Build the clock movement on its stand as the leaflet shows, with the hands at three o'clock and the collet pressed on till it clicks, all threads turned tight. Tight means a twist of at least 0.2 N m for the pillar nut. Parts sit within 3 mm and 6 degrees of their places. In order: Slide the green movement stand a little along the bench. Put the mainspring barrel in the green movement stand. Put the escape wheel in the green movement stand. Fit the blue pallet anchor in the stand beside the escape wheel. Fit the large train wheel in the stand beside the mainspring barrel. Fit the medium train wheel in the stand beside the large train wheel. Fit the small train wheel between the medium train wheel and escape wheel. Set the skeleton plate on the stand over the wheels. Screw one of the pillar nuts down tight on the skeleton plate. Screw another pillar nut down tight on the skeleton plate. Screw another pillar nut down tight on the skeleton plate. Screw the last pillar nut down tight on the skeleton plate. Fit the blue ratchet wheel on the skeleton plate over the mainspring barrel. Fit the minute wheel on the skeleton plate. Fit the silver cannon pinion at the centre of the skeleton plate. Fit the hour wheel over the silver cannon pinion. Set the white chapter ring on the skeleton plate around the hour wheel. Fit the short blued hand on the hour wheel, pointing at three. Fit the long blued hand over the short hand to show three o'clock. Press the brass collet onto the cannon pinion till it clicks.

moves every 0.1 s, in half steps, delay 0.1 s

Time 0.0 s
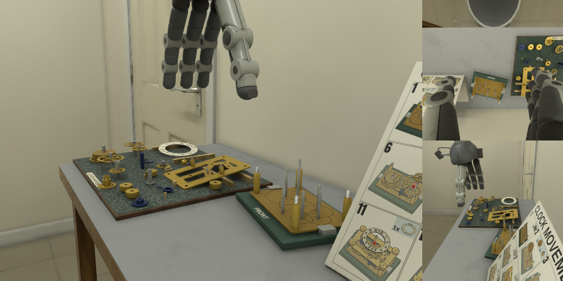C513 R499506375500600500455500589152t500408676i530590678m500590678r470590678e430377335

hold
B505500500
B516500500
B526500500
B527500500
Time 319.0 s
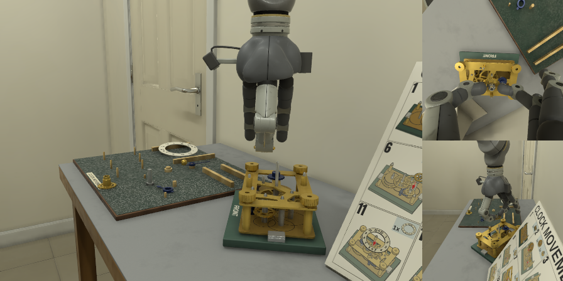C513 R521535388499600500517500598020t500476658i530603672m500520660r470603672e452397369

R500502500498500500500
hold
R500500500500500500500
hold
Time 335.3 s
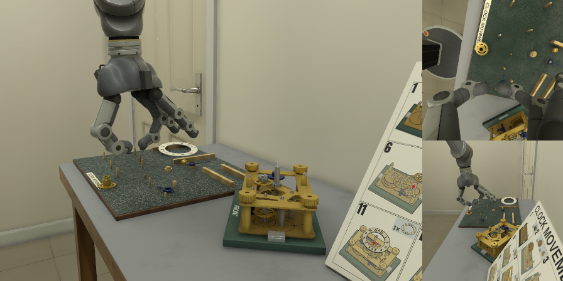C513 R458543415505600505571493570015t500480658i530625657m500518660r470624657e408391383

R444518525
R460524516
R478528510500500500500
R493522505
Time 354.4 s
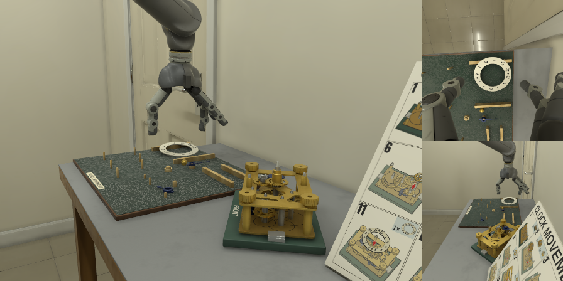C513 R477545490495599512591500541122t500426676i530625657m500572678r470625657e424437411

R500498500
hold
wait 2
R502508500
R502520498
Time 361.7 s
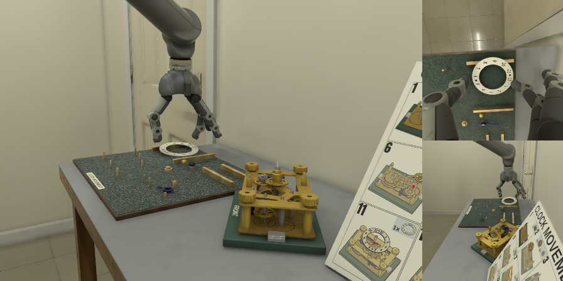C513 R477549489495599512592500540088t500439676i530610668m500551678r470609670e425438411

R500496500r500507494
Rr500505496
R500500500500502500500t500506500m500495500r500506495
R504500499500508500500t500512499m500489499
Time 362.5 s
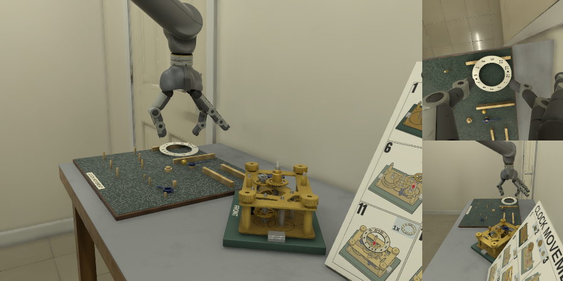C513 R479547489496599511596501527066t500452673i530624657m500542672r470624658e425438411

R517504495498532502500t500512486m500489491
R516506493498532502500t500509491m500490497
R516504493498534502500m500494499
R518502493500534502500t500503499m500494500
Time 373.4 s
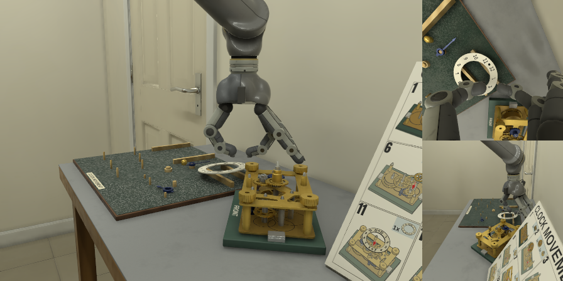C513 R515550433501600500599499488019t500475659i530614665m500518660r470618663e440425401

R478486508498464500500t500503500i500507494r500505495
R476484507498462500500t500502500i500507494r500505495
R480486506500468500500i500506495r500504496
R485490505500476500500e490488498
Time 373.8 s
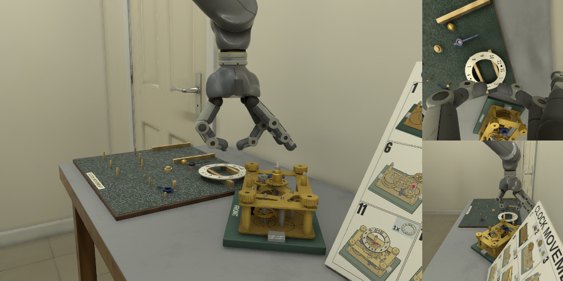C513 R510546435502600500599498517018t500478658i530621660m500519660r470621660e438419399

R491494502500486500500r500502499
R496498501500494500500i500501499
hold
hold
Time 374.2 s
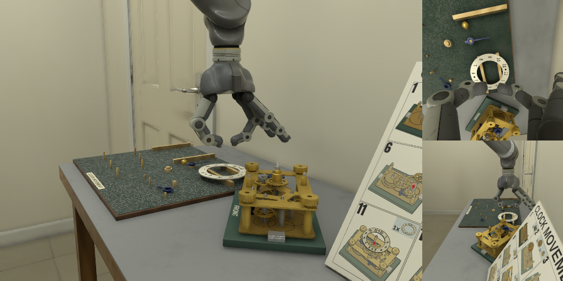C513 R508545436502600500596498529018t500478659i530624658m500519660r470625657e436417398

Rt500501499
hold
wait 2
R498502500t500492500m500508500
R498504502t500484502m500517502
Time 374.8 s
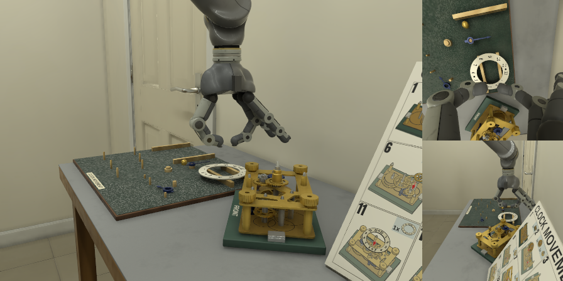C513 R508545435502600500596498529017t500479658i530624657m500519660r470625657e436417398

R498506502t500481509m500524514
R498506500t500475517m500521515
R496506499t500471515m500522511
R496508499t500470509m500527506
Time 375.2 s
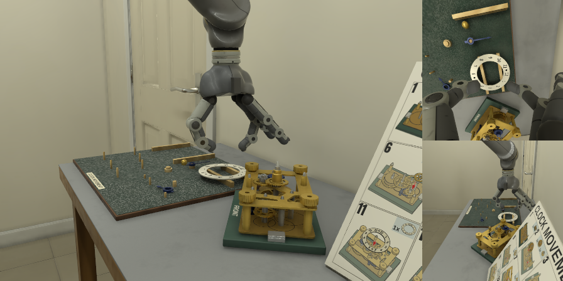C513 R508546436502600500596498529060t500459667i530624657m500543673r470625657e436418398

R496524501t500477503m500524503
R496540501
R496544501t500493499
R498536500
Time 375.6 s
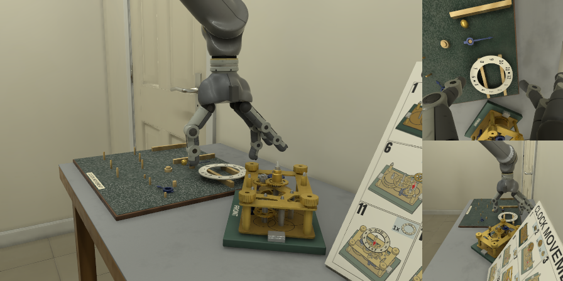C513 R507553436502600500596498529120t500428676i530624657m500571679r470625657e438422400

R500524498t500498500
R500516500
R500508502
hold
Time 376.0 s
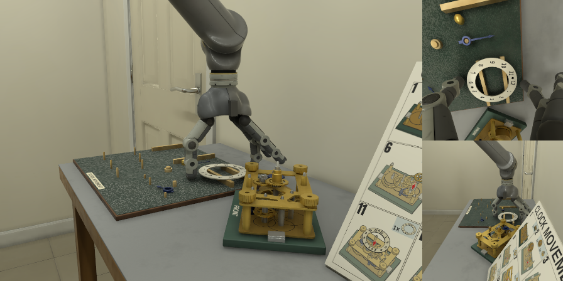C513 R506558436502600500596498529123t500426676i530624657m500572678r470625657e439424401

hold
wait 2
Rt500509500m500493500
Rt500513500m500489500
Rm500489500
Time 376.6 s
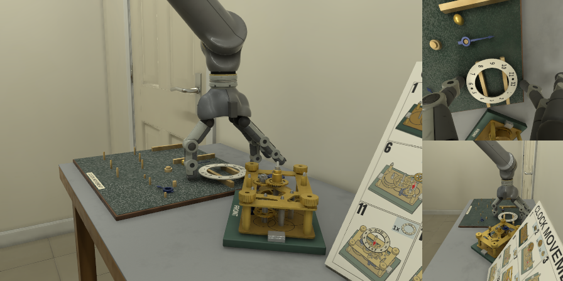C513 R506558436502600500596498529115t500429676i530624657m500568678r470625657e439424401

Rm500496500
Rt500495500
Rt500498501i500495504m500492501r500497503
Rt500501501i500493506m500490501r500492507
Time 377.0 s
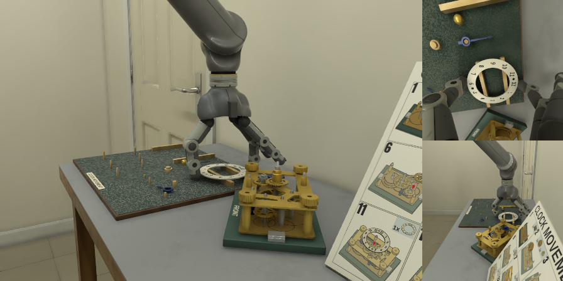C513 R506558436502600500596498529108t500432676i530624657m500564678r470625657e439424401

Rt500505501i500492506m500489500
R500496498t500508500i500492506r500491507
R500488498i500492506r500491507
R500474500t500508500i500492505r500492505
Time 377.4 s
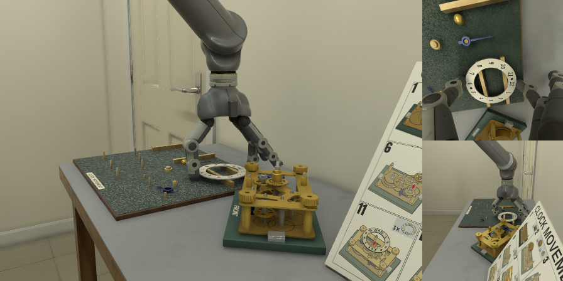C513 R506557436502600500596498529105t500432676i530615665m500561679r470615665e439424401

R500460500i500492505m500490500r500494504
R500458500i500492505r500496503
R500466498i500492505r500494504
R500480498i500492505r500496502
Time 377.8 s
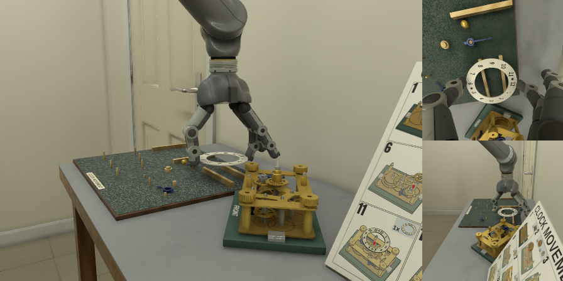C513 R506550436502600500596498529105t500433676i530605671m500561678r470608670e437419399

R500492500i500492504r500500499
Rr500499500
Rr500496502
Ri500498501r500493504
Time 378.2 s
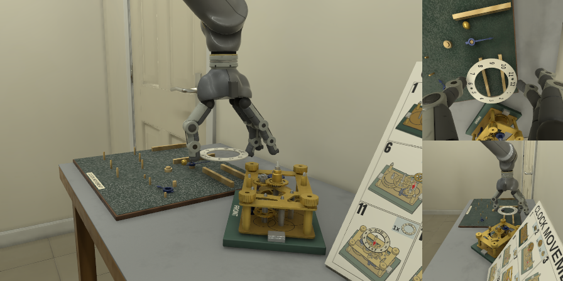C513 R506548436502600500596498529105t500433676i530596676m500561678r470604672e436418398

R501492496
R502480492500502500500
R508474481500504500500
R513474468500508500500
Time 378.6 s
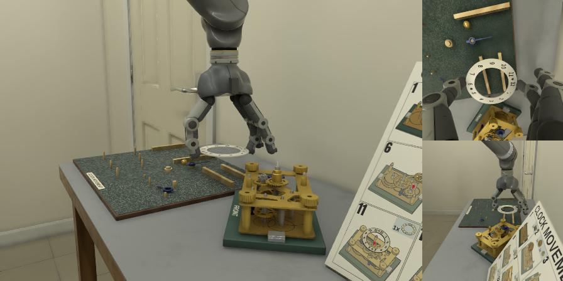C513 R507545435502600500596498528105t500433676i530595676m500561678r470598675e436417398

R518476451502514502500e504478482
R525476436502518502500
R531474421500522500500
R535472409500526500500
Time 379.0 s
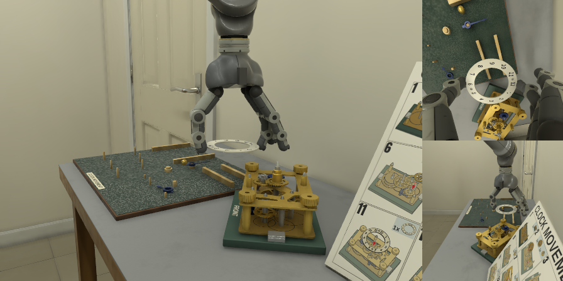C513 R512540423501600501599499517105t500433676i530595676m500561678r470598675e437412394

R537470401500526500500
R539470400500526500500
R535470407500526500500
R532474415500524500500e515484475
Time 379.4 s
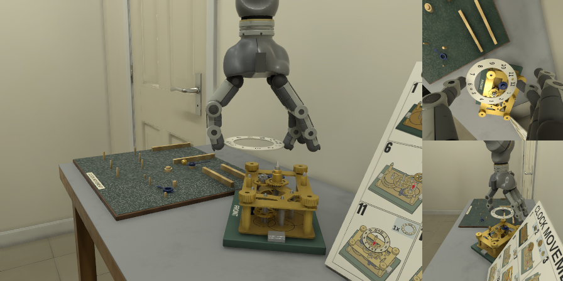C513 R520534401502600501600498497105t500433676i530595676m500561678r470598675e441405386

R528482426500520500500e516492481
R524492442500516500500
R517506459500512502500
R509520477
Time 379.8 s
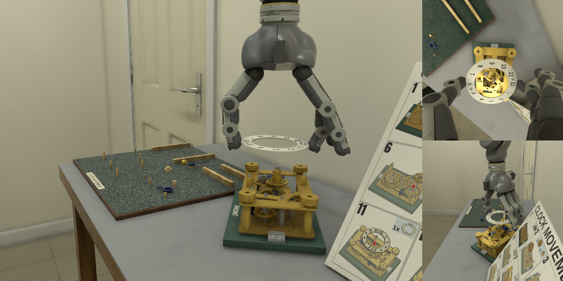C513 R526531386502600502598498482105t500433676i530595676m500561678r470598675e445402381

R504522493498502500500
R500510498
hold
hold
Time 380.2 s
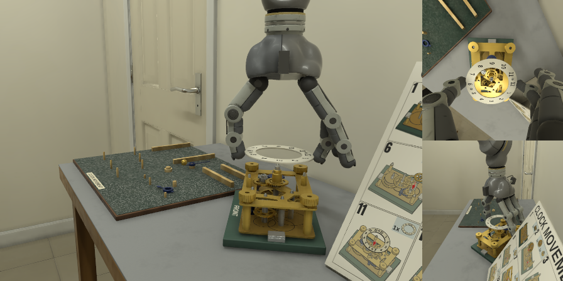C513 R526534384501600501598499481105t500433676i530595676m500561678r470598675e447404381

hold
hold
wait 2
R498508500502502498500
R498516500503502496500
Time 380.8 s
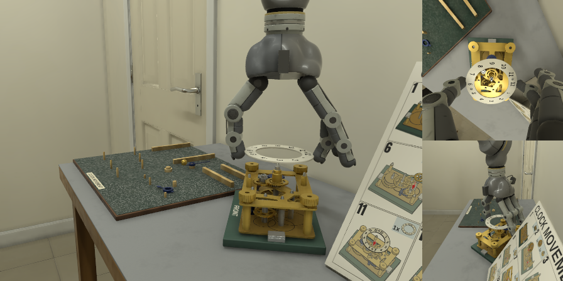C513 R526534384502600501598499481105t500433676i530595676m500561678r470598675e447404381

R500524500501500496500
R500530500
R500528500
R500522500
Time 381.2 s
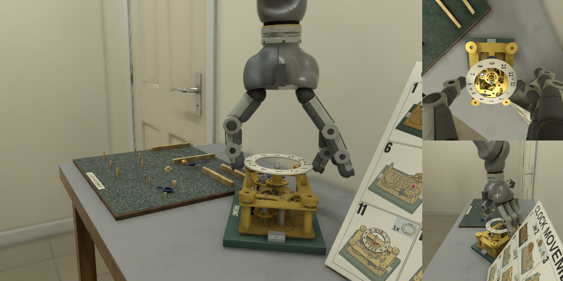C513 R526539385504600502598497480105t500433676i530595676m500561678r470598675e449406382

R500516500
R500512500
hold
hold
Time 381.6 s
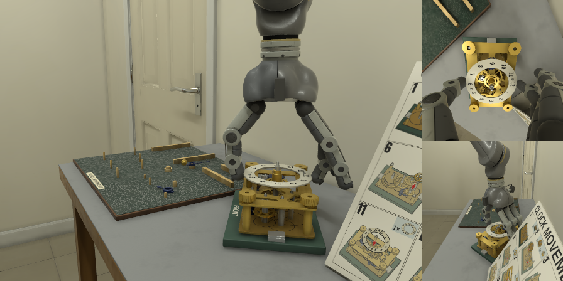C513 R526543385504600502598497480105t500433676i530595676m500561678r470598675e450408382

hold
hold
hold
hold
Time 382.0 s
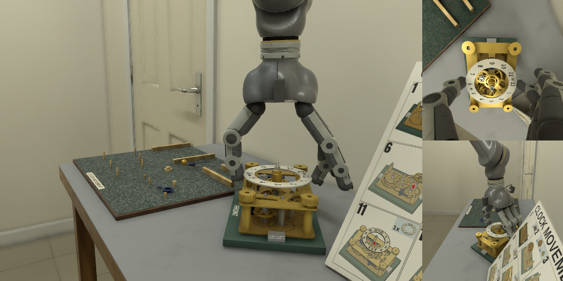C513 R526544385504600502598497480105t500433676i530595676m500561678r470598675e450408382

Rt500503500m500495500
Rt500499500m500499500
R500500498t500498500m500502500
Rt500497500m500503500
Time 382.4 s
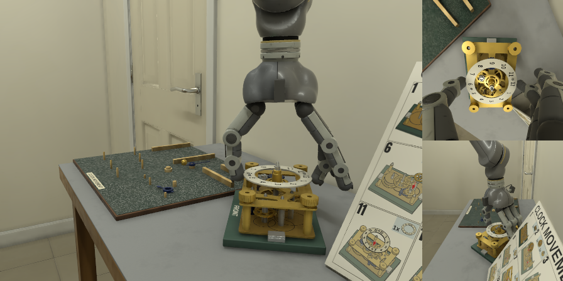C513 R526544385504600502598497480107t500431676i530595676m500562678r470598675e450408382

Rt500497501m500504500
Rt500491501i500508496m500511500r500508496
Rt500491501i500517491m500512500r500515491
Rt500493500i500517490r500519487
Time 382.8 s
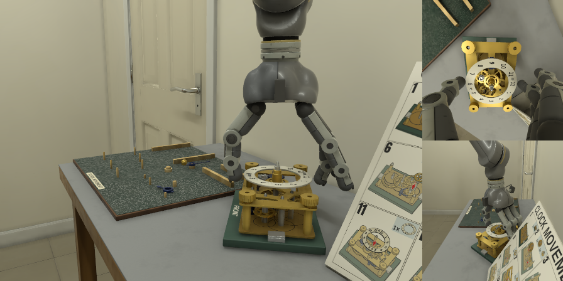C513 R526544384504600502598497480117t500427676i530596676m500567679r470600675e450408382

Rt500498499i500516489r500516488
Ri500513490r500512491
R498494502i500511491m500501500r500507494
R498484502500498500500r500504496
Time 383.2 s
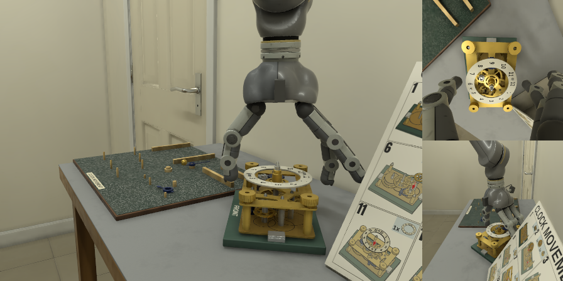C513 R526544384504600502598497480131t500421676i530617663m500576678r470620661e450408382

R495472503500490500500i500504497
R491462504500478500500
R487466505500470500500r500501499
R484480509500468500500
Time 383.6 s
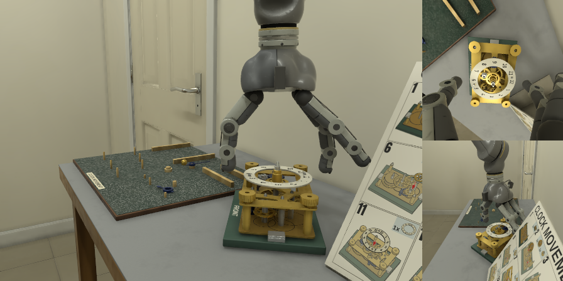C513 R525538385504600502599496489132t500421676i530625657m500577678r470624657e448404380

R483494511500466502500
R486500509498466502500e497494495
R486502509500466500500e497494495
R482502509500466500500
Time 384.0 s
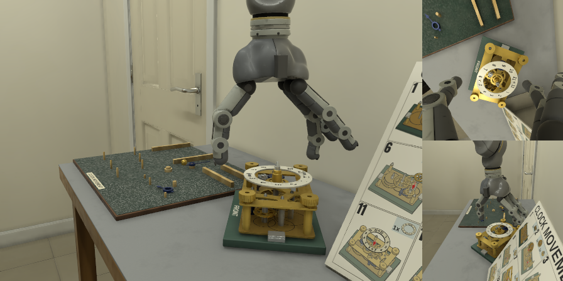C513 R522535387503600502599497514132t500421676i530625657m500577678r470624657e446400377

R484502509500466500500
R486504509500466502500
R484504509500468502500
R484502509500468500500
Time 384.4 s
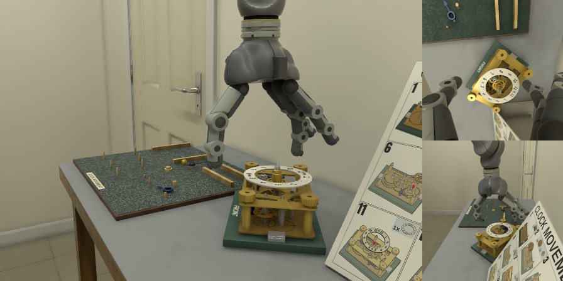C513 R518536389502600503592497540132t500421676i530625657m500577678r470624657e446398375

R484502509500466500500
R484504509500466500500
R486504509500466500500
R486502509498466500500
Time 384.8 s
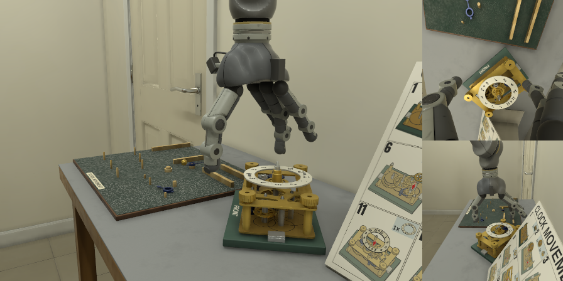C513 R514537391501600503578497562132t500421676i530625657m500577678r470624657e447397373

R484502509498468500500
R482502509500468500500
R486502507500470502500
R491502506500478502500
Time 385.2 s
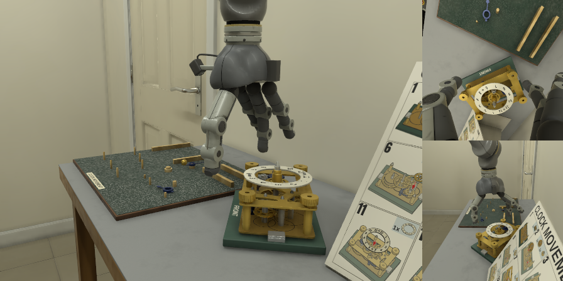C513 R510538394500600503557498582132t500421676i530625657m500577678r470624657e447395371

R495502503500488500500
hold
hold
hold
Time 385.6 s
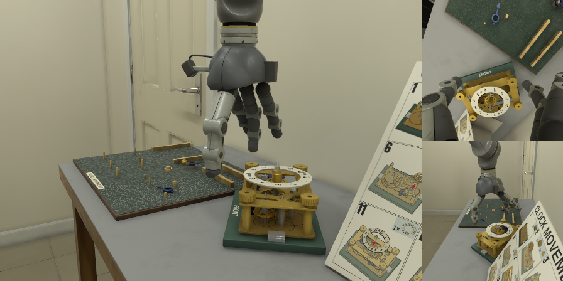C513 R509538394500600502550498587132t500421676i530625657m500577678r470624657e447395370

R497500504500492500500t500504500m500497500
R491502504500484500500t500512500m500489500
R487504505500474500500
R486506509500466500500t500509500m500489500
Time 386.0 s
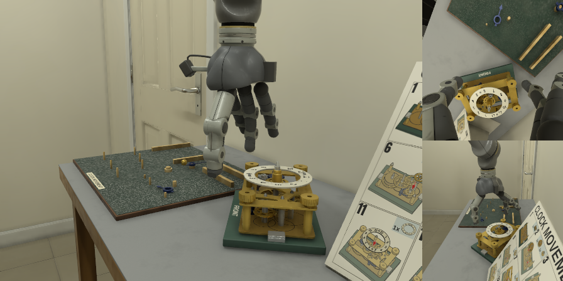C513 R509538395500600502545498589124t500425676i530625657m500573678r470624657e447395370

R483506511500464500500t500505500m500489500
R484506509500464500500t500505500m500489500e498500502
R484506509500464500500t500506500m500489500e498500502
R482506510498464500500t500508500m500489500
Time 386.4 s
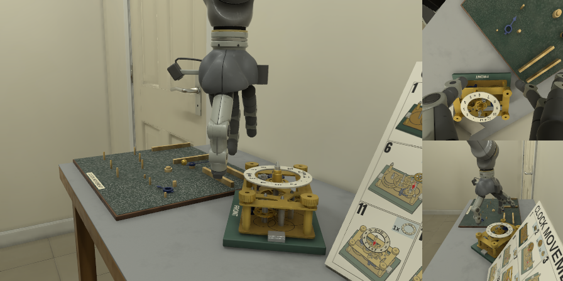C513 R505540397499600502516498599099t500435676i530625657m500557678r470624657e447395369

R484506509498464500500t500509500m500488496
R484506509500464500500t500509500m500488490
R482506510500464500500t500509500m500488484
R482504510500464500500t500508500m500489486
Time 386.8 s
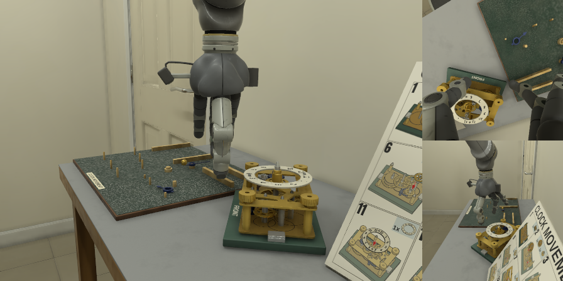C513 R501541399499600501491499600077t500443676i530625657m500543674r470624657e448394369

R483506511500464500500t500511493m500489492
R484506509500466500500t500512488m500490497
R482506509500464500500t500512484m500490499
R482506510500464500500t500512487m500494499
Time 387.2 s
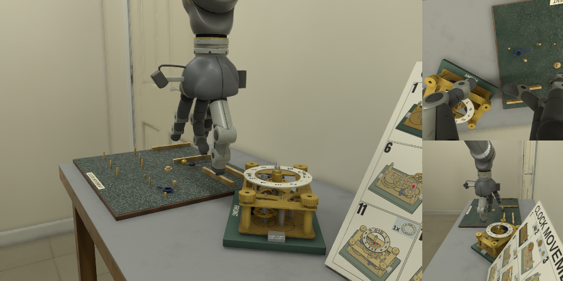C513 R498542401499600501464499593050t500456671i530625657m500529661r470624657e448394368

R484506509500464500500t500509493m500495500
R484506509500464500500t500507497
R484506509500464500500t500505500
R483506511500464500500t500504501
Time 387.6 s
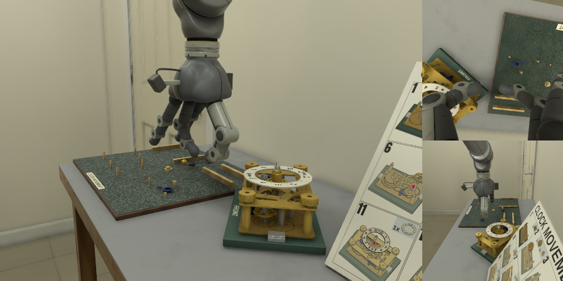C513 R494543403499600500439499579030t500468657i530625657m500522660r470624657e449394367

R483506511500464500500t500507501
R484506509500466498500t500503500i500499500m500497499r500499501
R482506509500466498500t500503500i500500499m500499500r500501500
R482506509500464500500t500501499i500500499m500498499r500500501
